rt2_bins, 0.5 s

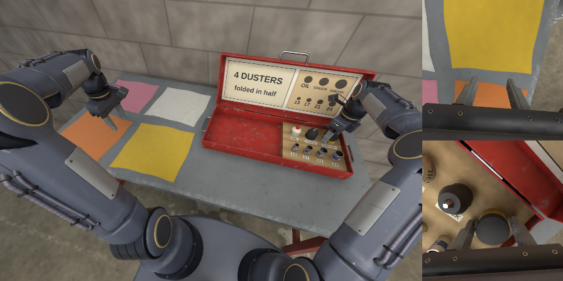R 606 -332 51, 0 0 -100, 72 -69 0, 62. L 362 485 142, 0 0 -100, -100 -2 0, 49. Base. Camera 45 22 591, 59 18 -79, 29 -96 0

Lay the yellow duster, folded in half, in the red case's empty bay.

0 125 134 182 128 128 130 112 128 128 119 128 128 128 141 128 128 128
